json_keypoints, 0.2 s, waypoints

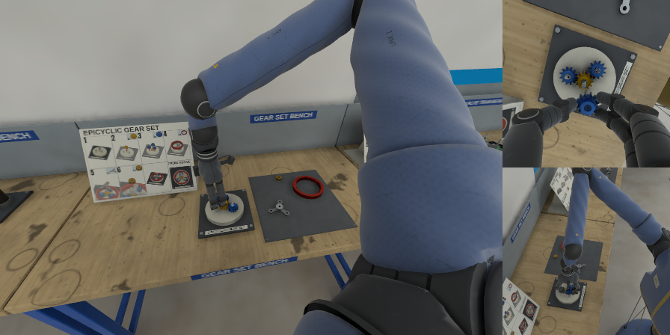R 596 -197 95, 0 0 -100, -99 14 0, 30, tips 0 -26 176, 15 26 178, -15 26 178. Head -33 37. Camera 129 -53 587, 67 -43 -60, -54 -84 0
{"arm": {"points": [595.9, -196.9, 215.1, 620.8, -199.9, 95.1, 571.6, -193.2, 95.0], "thumb": [0.0, -26.4, 176.3], "index": [15.2, 26.0, 177.6], "middle": [-15.2, 25.6, 177.8]}, "head": [-0.572, 0.641]}

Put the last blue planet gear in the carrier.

{"arm": {"points": [595.0, -195.5, 212.8, 612.4, -197.6, 92.8, 577.9, -192.9, 92.8], "thumb": [0.0, -17.9, 173.9], "index": [15.2, 19.8, 176.1], "middle": [-15.2, 17.8, 175.8]}}
